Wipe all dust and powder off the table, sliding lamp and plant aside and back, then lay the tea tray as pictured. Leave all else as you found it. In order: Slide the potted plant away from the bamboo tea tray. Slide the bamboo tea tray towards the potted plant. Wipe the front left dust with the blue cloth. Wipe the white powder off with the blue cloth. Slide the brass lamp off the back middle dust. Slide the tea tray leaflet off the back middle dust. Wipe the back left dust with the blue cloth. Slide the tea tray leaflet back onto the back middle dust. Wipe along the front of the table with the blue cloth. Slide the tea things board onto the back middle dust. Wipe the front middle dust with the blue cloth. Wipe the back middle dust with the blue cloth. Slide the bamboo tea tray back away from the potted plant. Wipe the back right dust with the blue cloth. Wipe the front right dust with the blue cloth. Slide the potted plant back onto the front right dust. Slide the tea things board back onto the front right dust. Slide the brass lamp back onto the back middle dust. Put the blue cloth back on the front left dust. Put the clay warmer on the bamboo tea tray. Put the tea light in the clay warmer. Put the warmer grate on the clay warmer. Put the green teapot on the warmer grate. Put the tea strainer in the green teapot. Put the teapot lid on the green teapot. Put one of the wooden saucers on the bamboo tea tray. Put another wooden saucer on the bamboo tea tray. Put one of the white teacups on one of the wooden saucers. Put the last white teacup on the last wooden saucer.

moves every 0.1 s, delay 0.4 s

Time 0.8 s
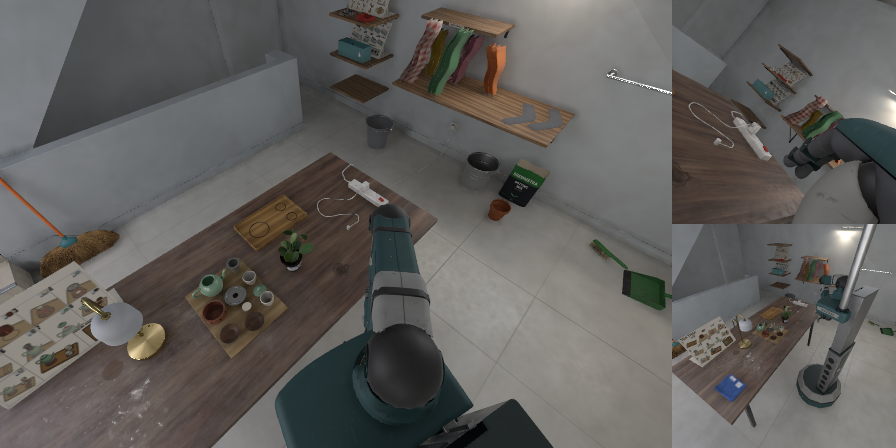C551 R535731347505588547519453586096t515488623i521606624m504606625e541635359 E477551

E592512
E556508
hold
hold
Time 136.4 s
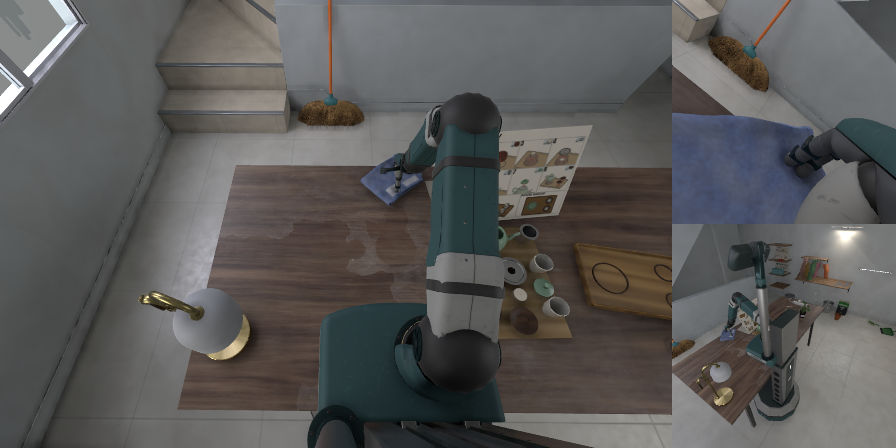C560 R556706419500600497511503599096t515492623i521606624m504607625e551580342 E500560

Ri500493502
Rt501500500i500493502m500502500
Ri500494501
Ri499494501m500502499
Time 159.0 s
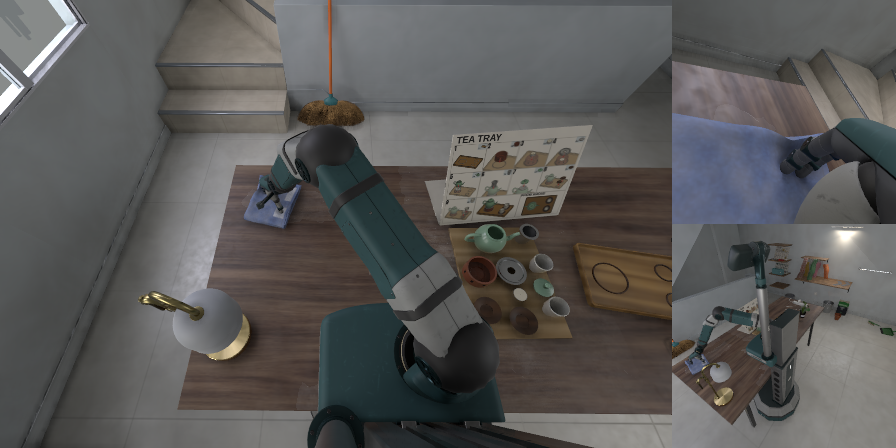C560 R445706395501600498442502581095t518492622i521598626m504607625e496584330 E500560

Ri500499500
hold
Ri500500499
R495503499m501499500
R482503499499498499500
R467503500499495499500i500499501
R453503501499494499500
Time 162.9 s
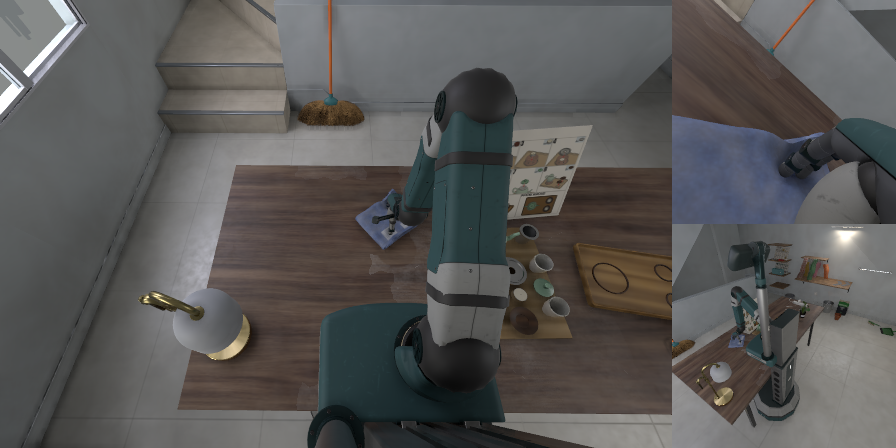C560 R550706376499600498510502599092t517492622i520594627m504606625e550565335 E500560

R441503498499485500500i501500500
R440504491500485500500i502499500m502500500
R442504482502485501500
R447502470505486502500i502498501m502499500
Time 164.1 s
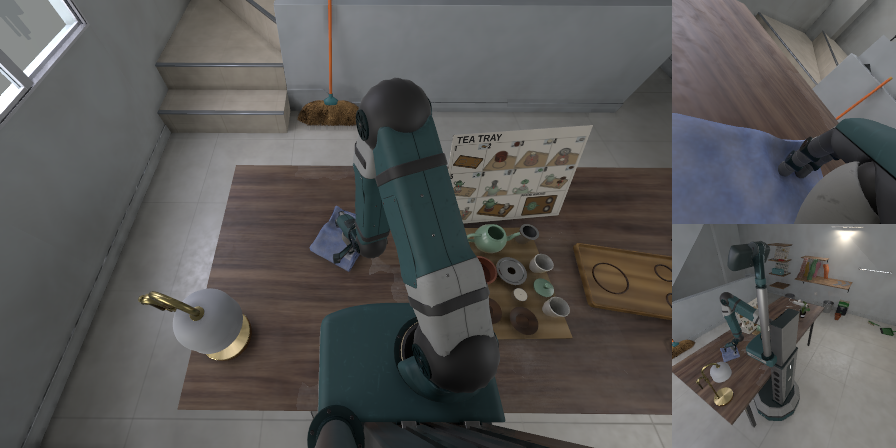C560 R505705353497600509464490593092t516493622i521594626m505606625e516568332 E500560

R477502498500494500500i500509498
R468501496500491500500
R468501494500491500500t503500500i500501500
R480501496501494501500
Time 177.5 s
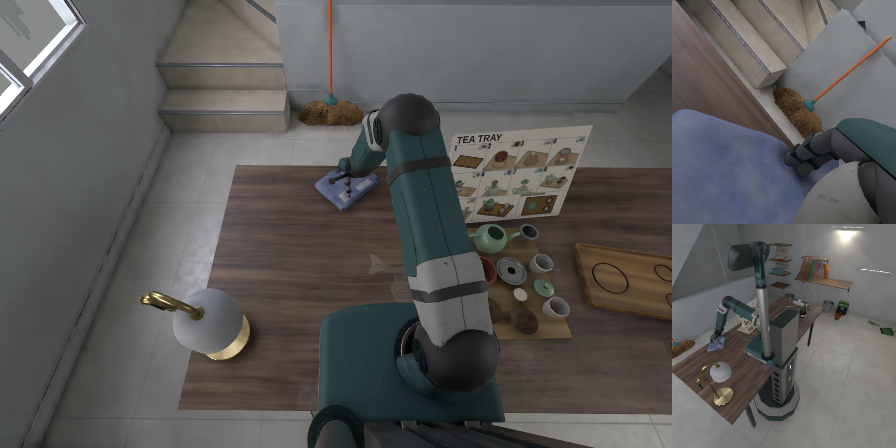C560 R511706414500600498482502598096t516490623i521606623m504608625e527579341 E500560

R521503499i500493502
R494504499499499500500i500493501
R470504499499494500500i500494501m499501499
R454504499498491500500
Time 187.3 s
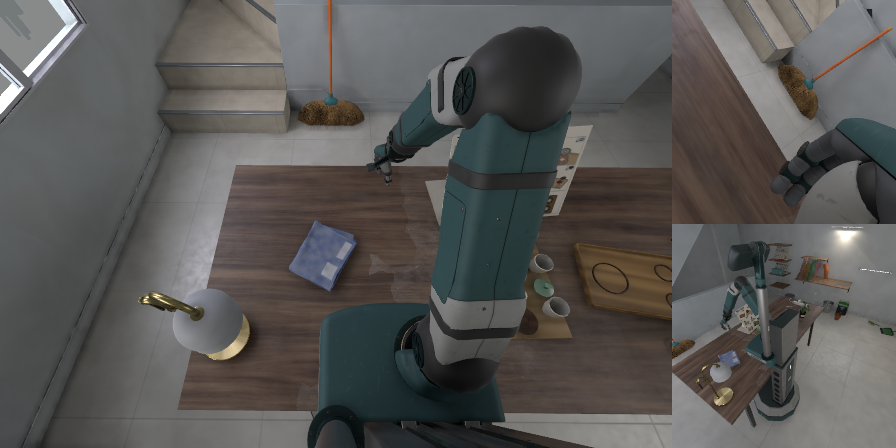C560 R538665390515598486478517596036t515521625i521572626m504572625e541542312 E500560

R548481521498503498500
R550481515498503498500
R551480511498504498500
R552480509497504498500
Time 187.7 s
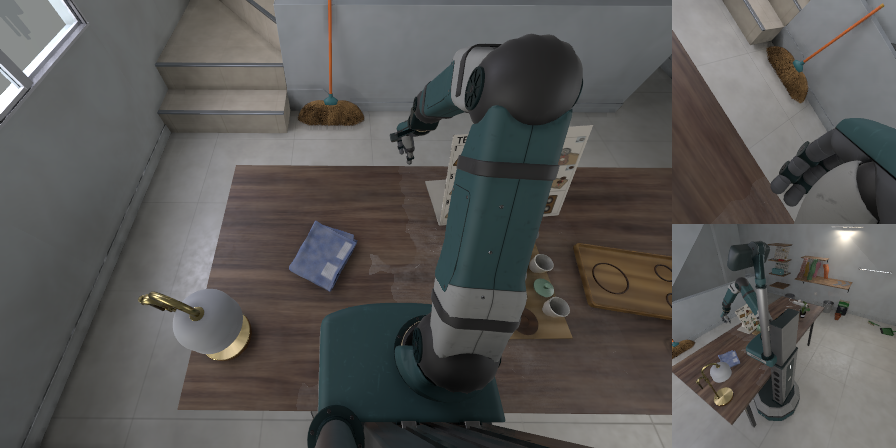C560 R557658406518597481484522596036t515521625i521572626m504572625e549548319 E500560

R552480509497503498500
R552480509497503498500
R552480509497503498500
R552480509497502499500
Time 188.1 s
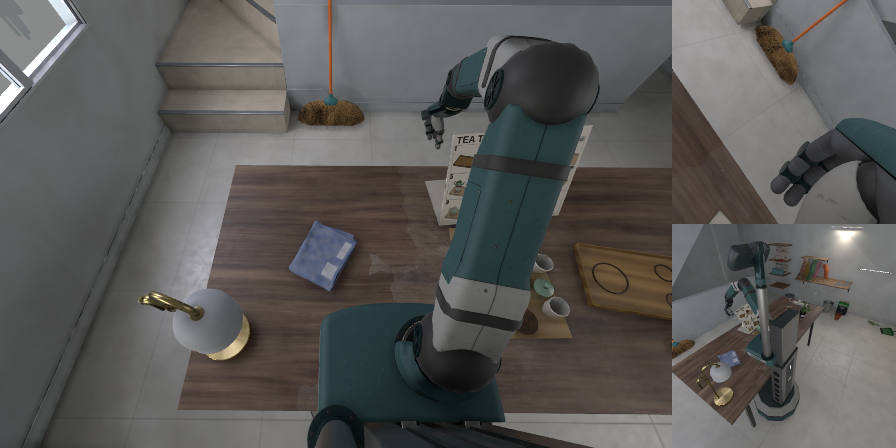C560 R575651411519595477489525596036t515521625i521572626m504572625e554550320 E500560

R551480509497502499500
R548481508498502499500
R539486506498501499500
R527490504
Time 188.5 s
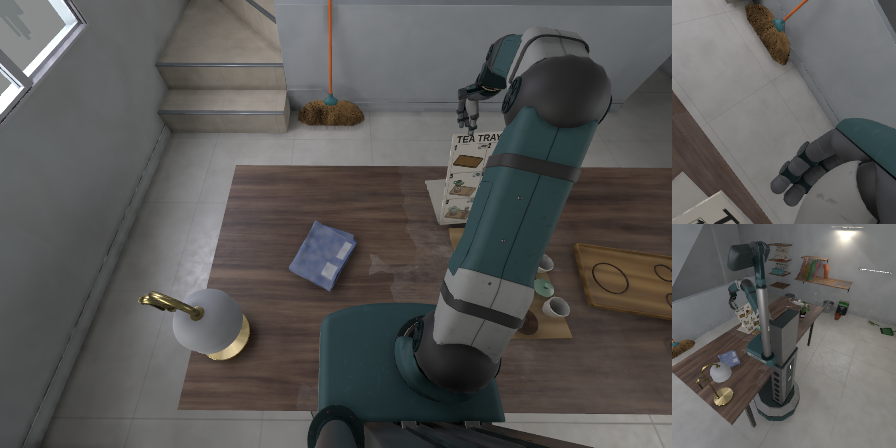C560 R600641415520594471494531595036t515521625i521572626m504572625e565557324 E500560

R514495502
R505498500500501500500
hold
hold
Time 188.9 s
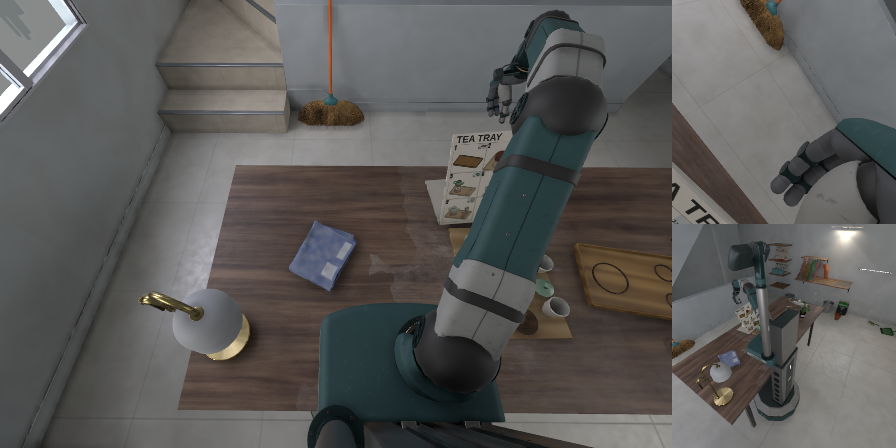C560 R615635418521592467496534594036t515521625i521572626m504572625e572565328 E500560

hold
hold
R500500500
R500500501
hold
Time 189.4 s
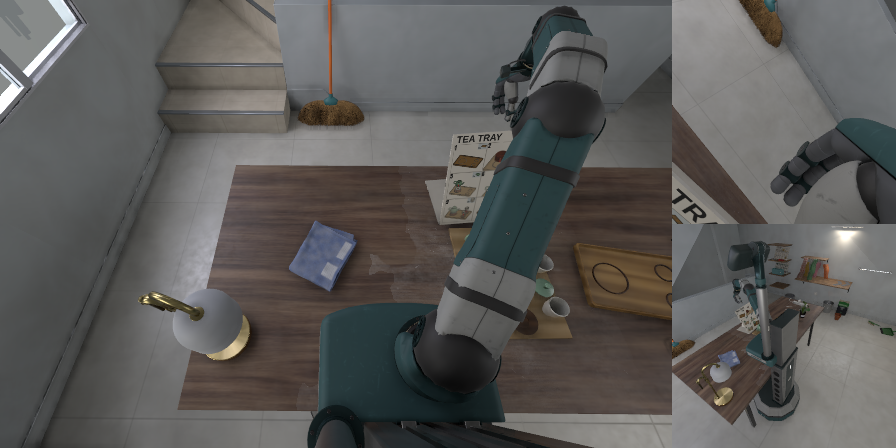C560 R617634418520592467497534594036t515521625i521572626m504572625e573566329 E500560

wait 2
R500511495496499501500
R501521490493499503500
R502525489491499504500
R502522490492500504500
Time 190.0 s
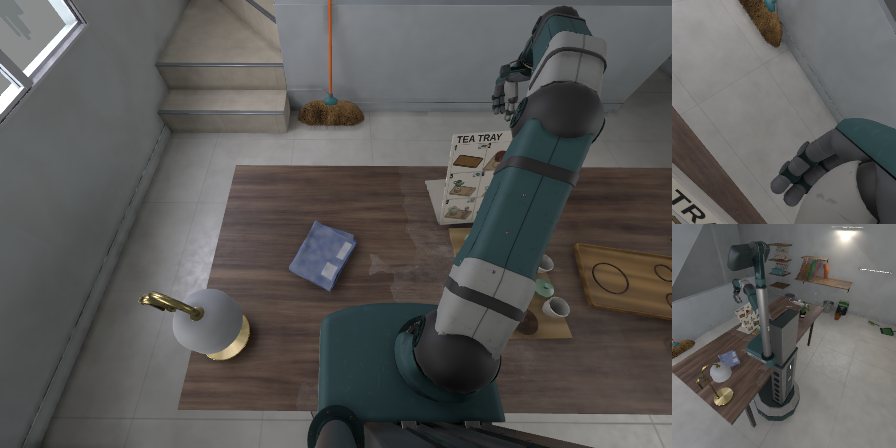C560 R617634418520592467497534594036t515521625i521572626m504572625e573566329 E500560

R501519491493500503500
R501516492494500503500
R501509495496500502500
hold
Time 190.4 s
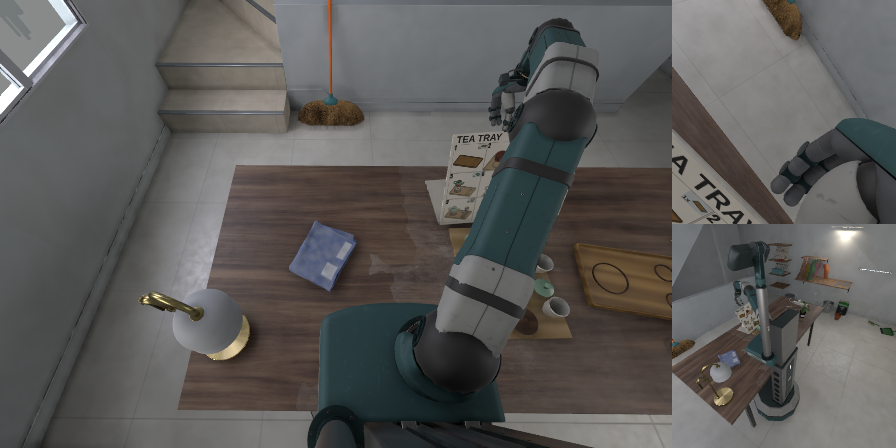C560 R617643414516589457494544590036t515521625i521572626m504572625e575572331 E500560

hold
Rt500506500i500494500m500495500
hold
Rt500506500i500494500m500495500
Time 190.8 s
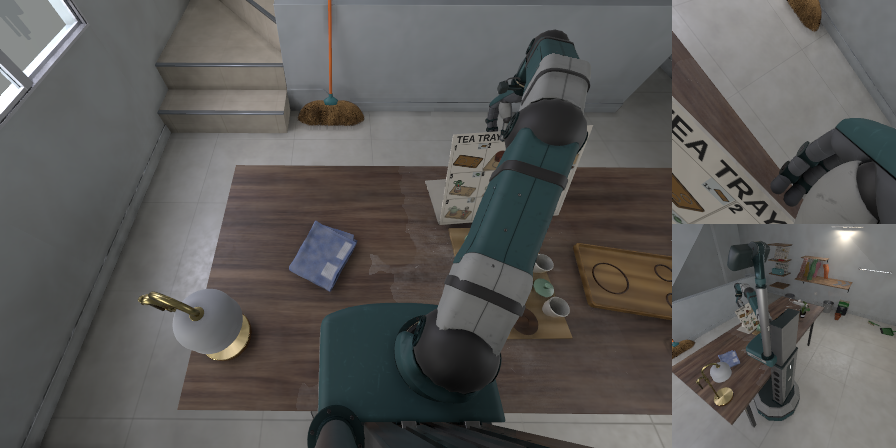C560 R617647411514587452493549587036t515521625i521572626m504572625e577576333 E500560

R500500500t500506500i500494500m500495500
Rt500505500i500494500m500495500
Rt500505500i500494500m500495500
Rt500505500i500494500m500495500
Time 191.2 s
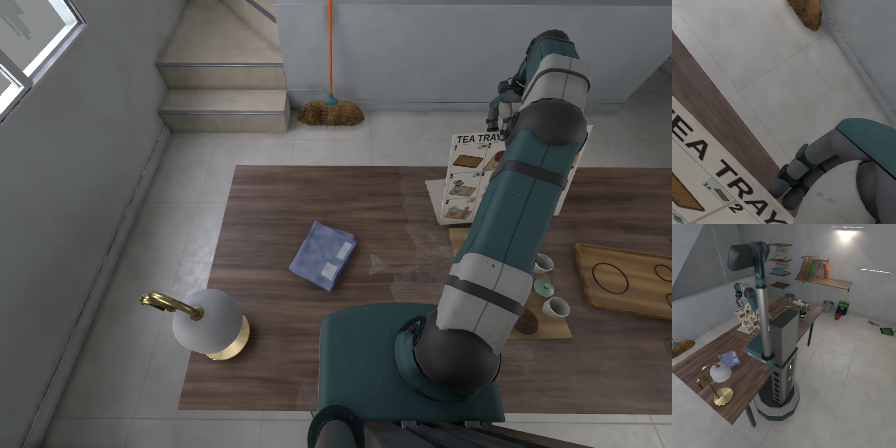C560 R617647411514587452493549587025t515527625i521567626m504567625e577576333 E500560

Rt500506500i500494500m500495500
Rt499506500i500494500m500495500
Rt499506500i500493500m500495500
Rt500506500m500495500
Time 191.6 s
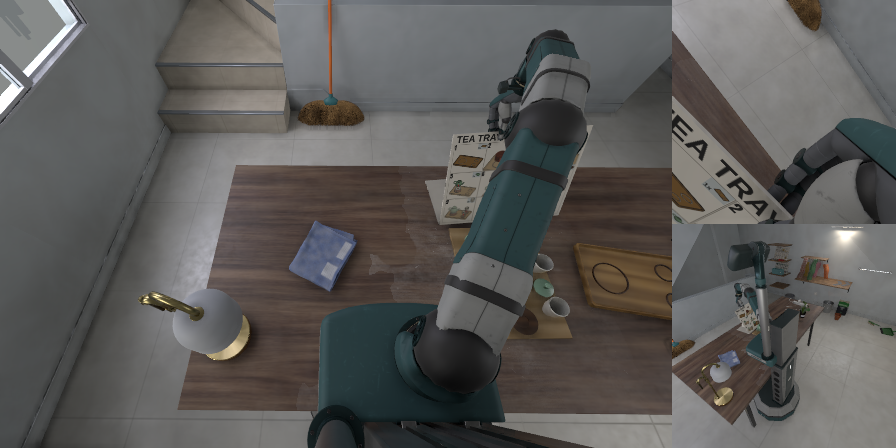C560 R617647411514587452493549587012t516533625i521559626m504561625e577576333 E500560

Ri500497499m500495500
Rt501507498i500493498m500499499
Rt502517493i499487495m500496497
Rt503526489i498481492m500494496
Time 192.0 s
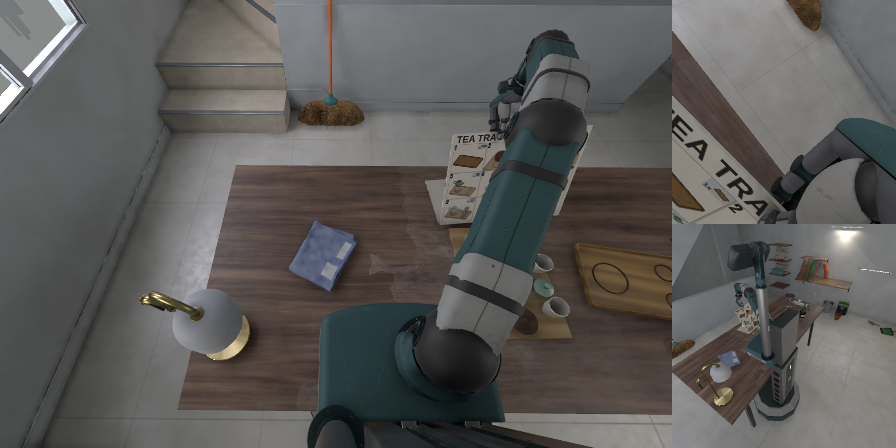C560 R617647412514587452493549587001t515539625i521554627m504555626e577576333 E500560

Rt503528487i498480491m500492496
hold
hold
R490500501
R479500501500500501500
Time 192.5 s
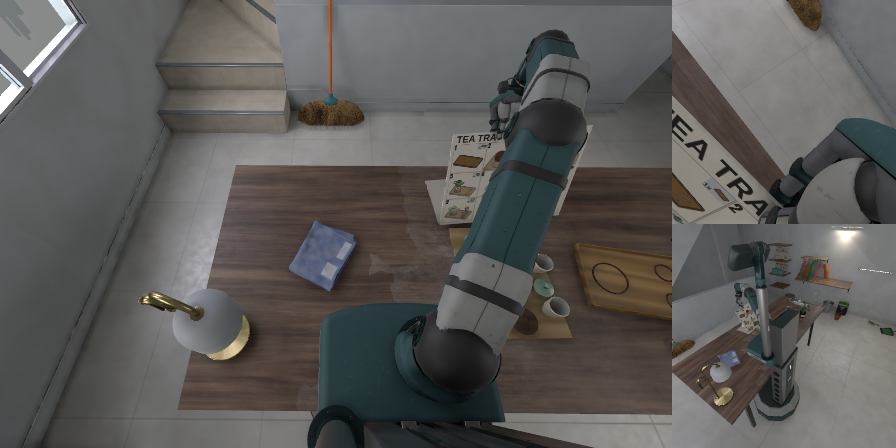C560 R618647411514587452493549587000t515540625i522552626m504554625e577576333 E500560

R468500501
R463500502500501501500
R461500502
R461500502499501501500
R460500502499501502500
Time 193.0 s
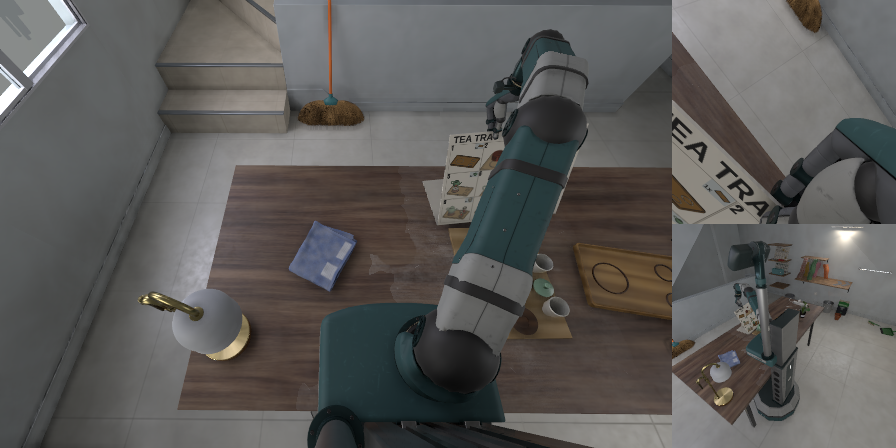C560 R612647412513587452493549587000t514541625i520552626m503554625e573572332 E500560

R460500502
R460500502500501501500
R460500502500501501500
R461500502500501501500
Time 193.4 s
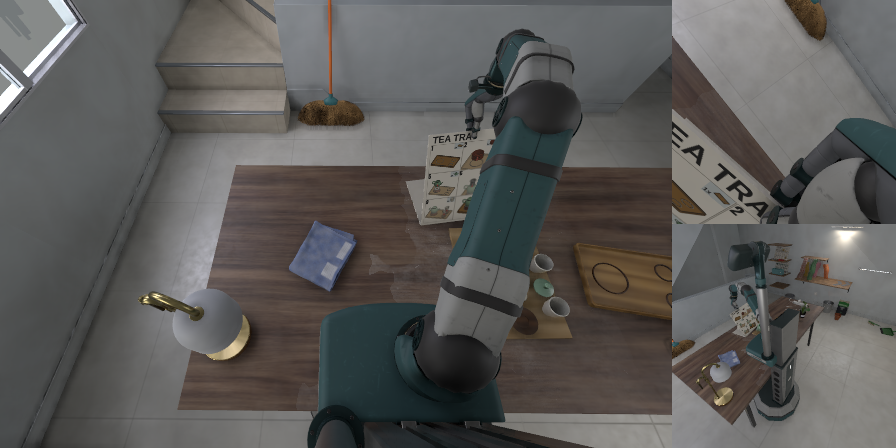C560 R596647413511587452493549587000t514541625i520552626m503554625e566566332 E500560

R460500502500501501500
R460500501499502501500
R460500502
R461500502500501501500
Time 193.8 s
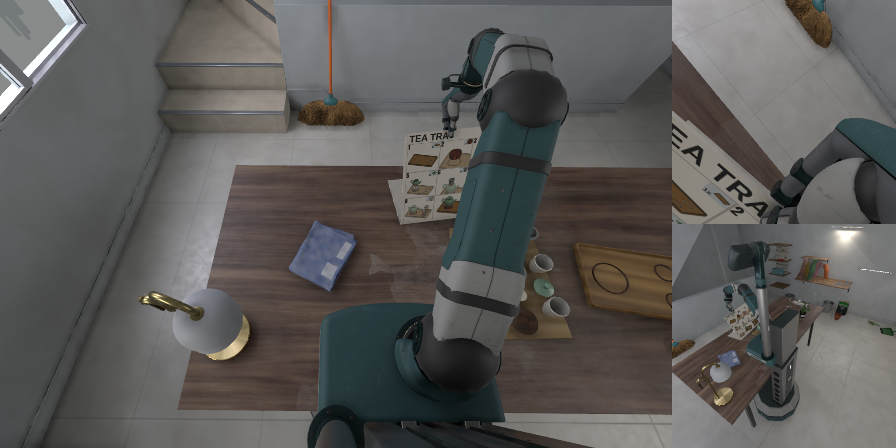C560 R579647414510587452493549587000t514541625i520552626m503554625e558563331 E500560

R460500502500501501500
R460500502500501501500
R460500502500501501500
R460500502500501501500
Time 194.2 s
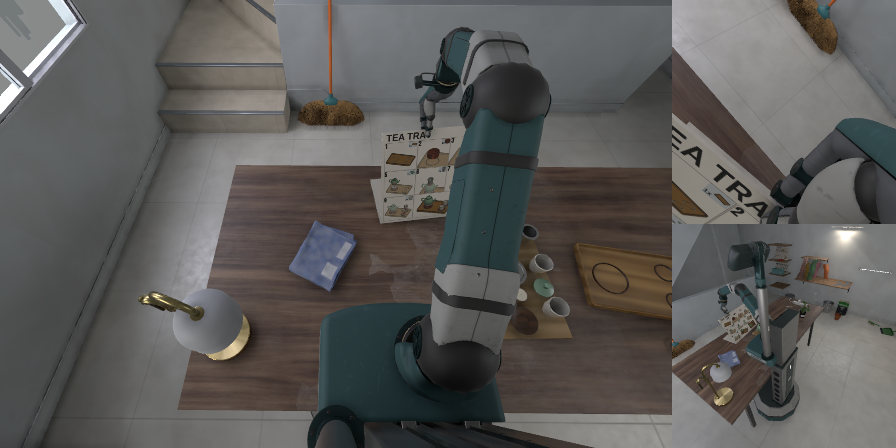C560 R562647414507587451494549587000t514541625i520552626m503553625e551561331 E500560

R460500502500501501500
R460500502500501501500
R460500501500501501500
R461500501500501501500m501494497
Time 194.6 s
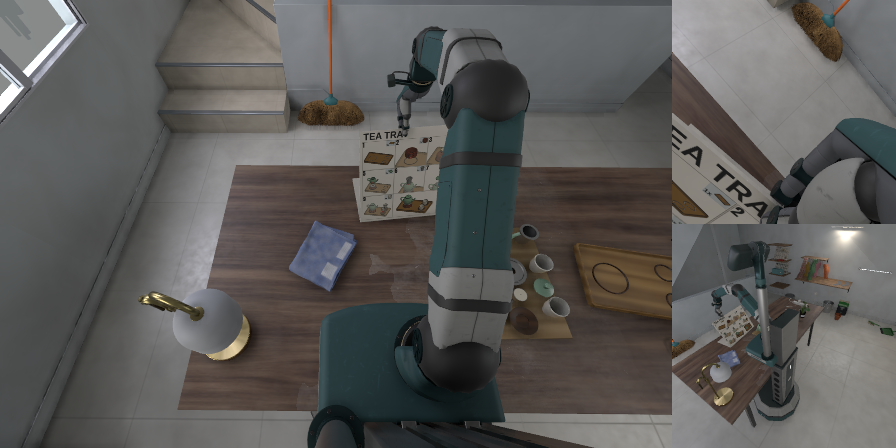C560 R546647415505587451494549587000t514541625i520552626m503553625e544560331 E500560

R461500502500501501500
R460500502499501501500
R460500502500501501500
R460500502500501501500
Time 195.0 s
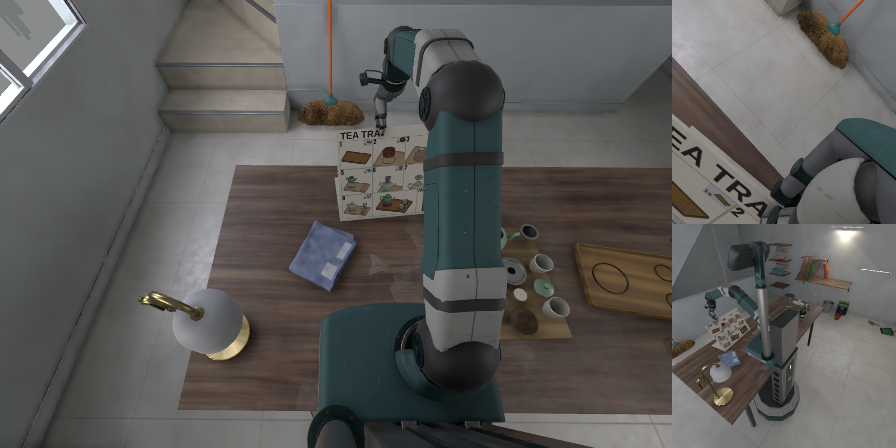C560 R529647416504587451494549587000t514541625i520552626m503553624e537562332 E500560

R460500501500501501500
R460500501500501501500
R460500502500502501500
R460500502
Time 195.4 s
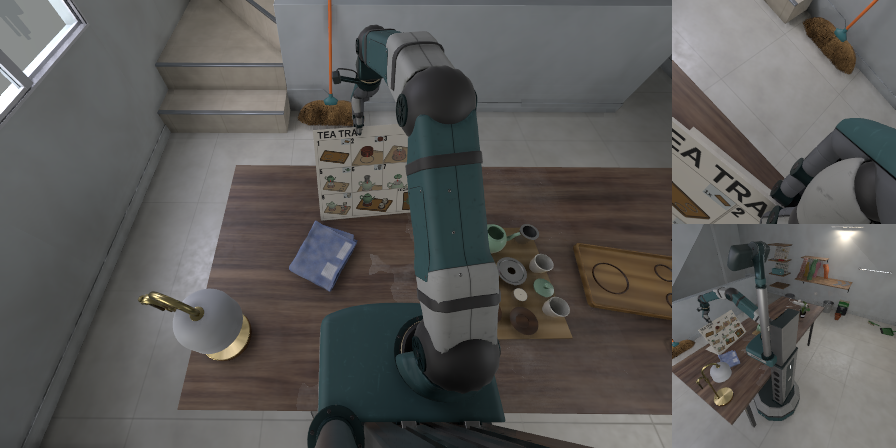C560 R512647417502587451494549587000t514541625i520552626m504554624e530565333 E500560

R461500501500501501500
R462500501
R465500501500501501500
R471500501
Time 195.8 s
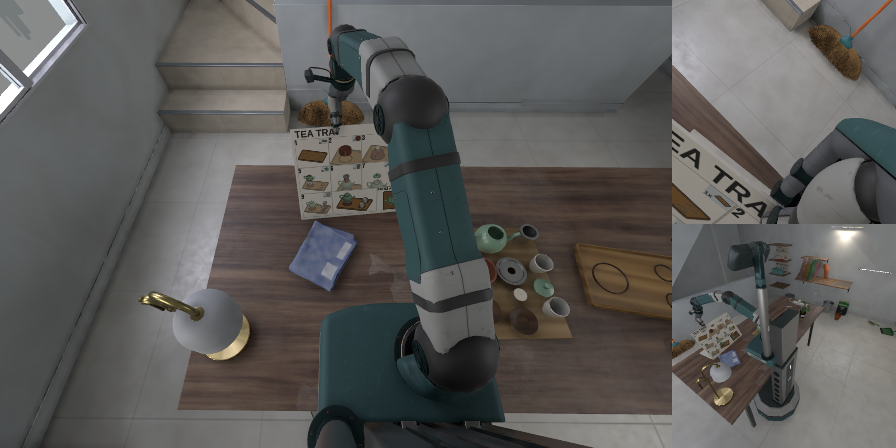C560 R496647418500587450495550587000t514541625i520552626m504554624e523570335 E500560

R479500501
R489500500i499480491m501494498
hold
hold
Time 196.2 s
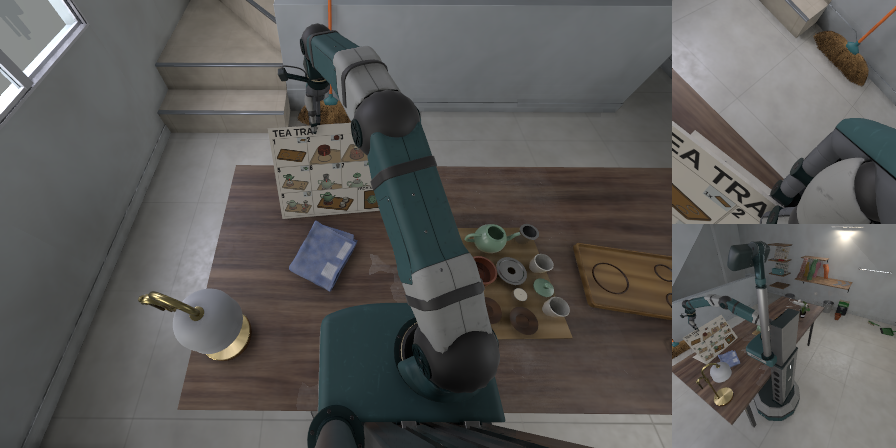C560 R481647418498587450495550587000t514541625i520552626m504554624e516577337 E500560

hold
hold
hold
R499500499
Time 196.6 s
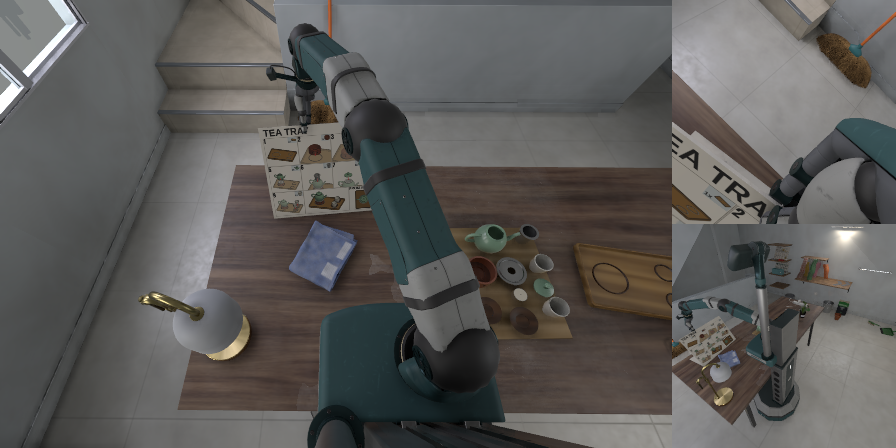C560 R477647418498587450495550587000t515541625i522552626m505554625e515578337 E500560

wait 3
Rt502514495i499489496m500497499
Rt500501500i500499500m500499500
Rt500498500i500502500m500502500
Rt500496500i500507501m500504500
Rt500491499i500512500m500510500
Rt500483499i500520499m500515500
Rt500487499i499514498m500511500
Rt500494500i499507498
hold
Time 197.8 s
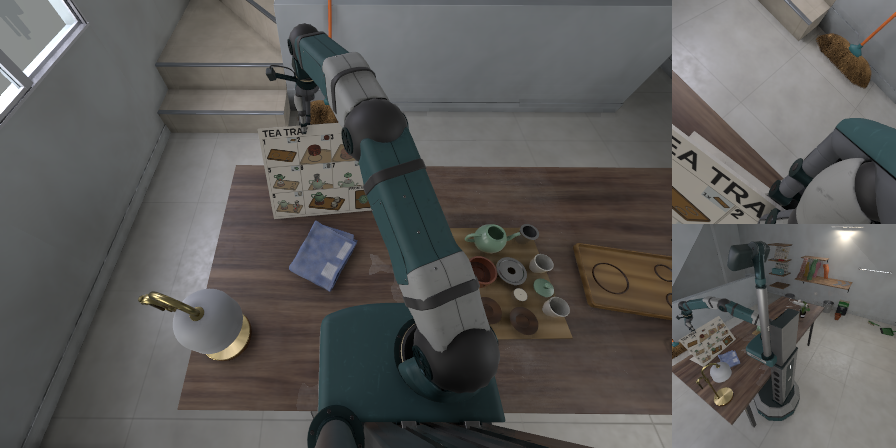C560 R476647418498587450495550587004t515537625i522555627m505557625e515578337 E500560

Ri500499500
R500495502503500501500
R500486507506500502500
R500476510509500504500
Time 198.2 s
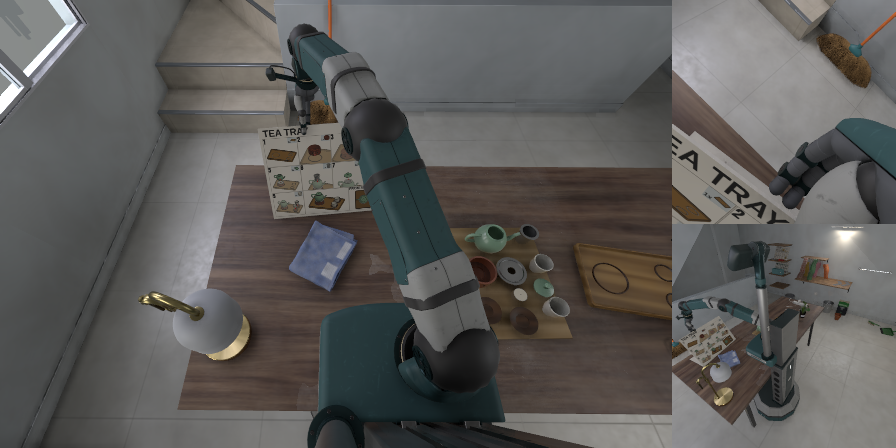C560 R476647418498587450495550587031t515524624i521570625m505570625e515578337 E500560

R500471513511500504500
R503471506510500504500
R507475493508501503500
R512480479507500502500
